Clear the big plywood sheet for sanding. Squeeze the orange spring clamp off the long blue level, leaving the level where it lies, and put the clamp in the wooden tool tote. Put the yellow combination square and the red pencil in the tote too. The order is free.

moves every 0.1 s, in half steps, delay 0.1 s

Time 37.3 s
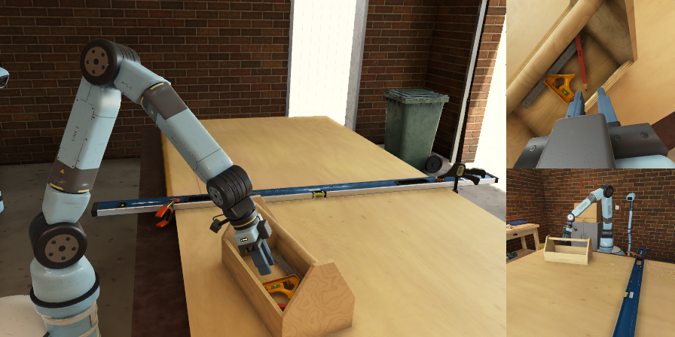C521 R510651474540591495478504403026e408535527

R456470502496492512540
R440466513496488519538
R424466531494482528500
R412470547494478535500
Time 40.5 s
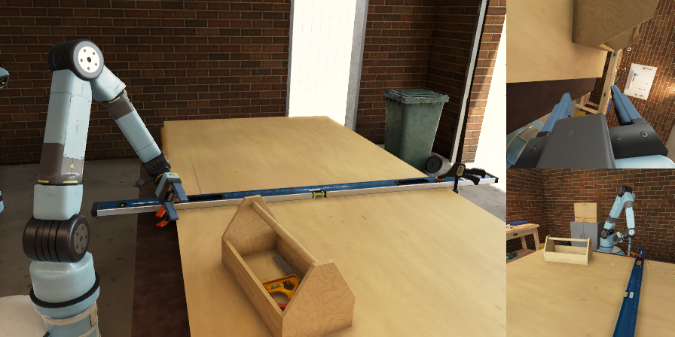C521 R439653563559532425538408491070e370539565

R423518610498432469500e448528553
R418520603504434475500e448526543
R416520592507438480500e450524537
R417520578511444486500e454522531
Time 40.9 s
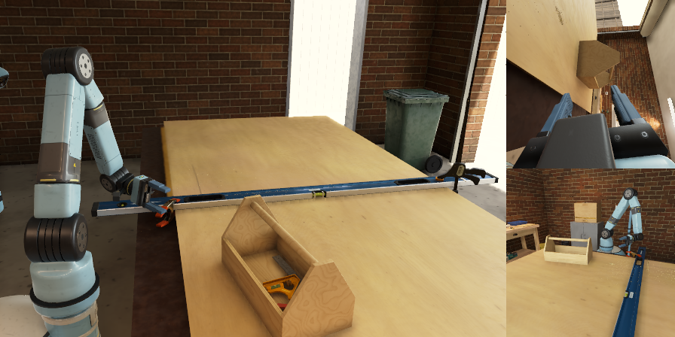C521 R422658586592514464517402505070e358545575

R422520564512450491500e460518523
R433516550509458494500e467516518
R445512537507470498500e475512514
R463508522506480499500e484508508
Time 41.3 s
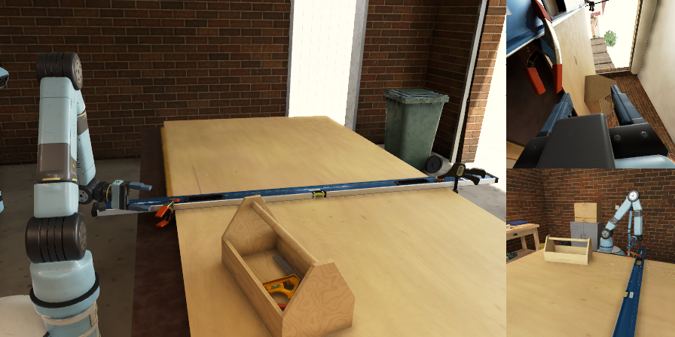C521 R405662600600509500509400502070e351548579

R482504511503490500500
hold
hold
hold
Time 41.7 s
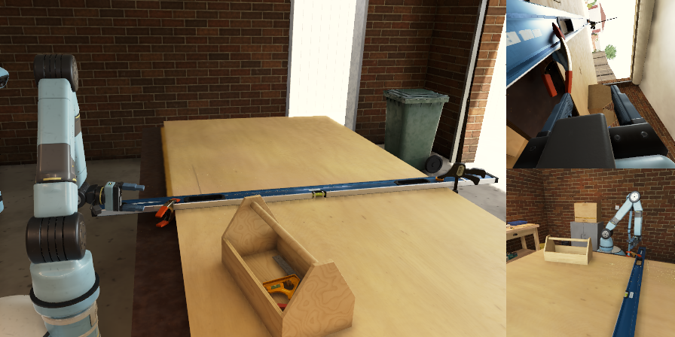C521 R403663602600508505508400501070e350549579

hold
R498510496501500498496
R496524489501500496500
R495542484499500494500
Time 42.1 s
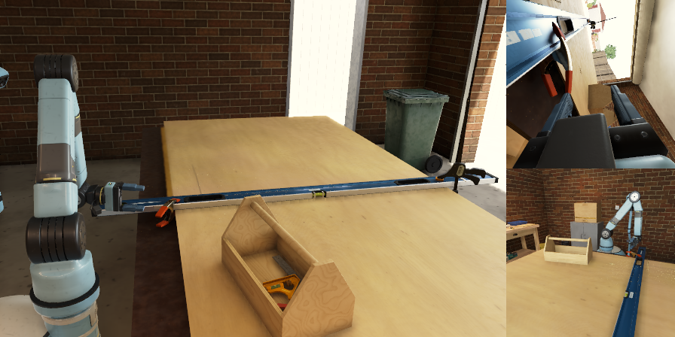C521 R402665601600508505508400500070e348551583

R497558480499502494500
R504564481501502496500
R512558484501500496500
R521546488501500496500
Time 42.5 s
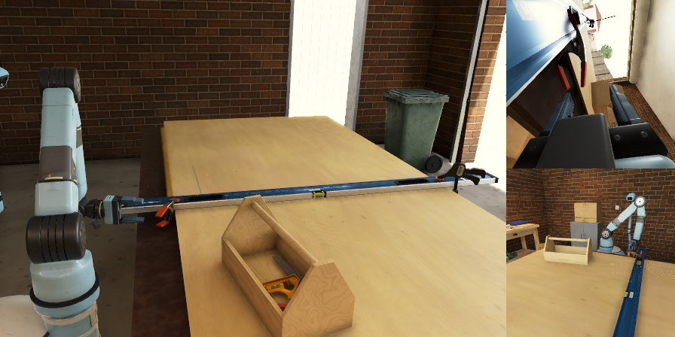C521 R403677597600503504503400500066e344566598

R528532493
R532516497
R533506500
R532502501
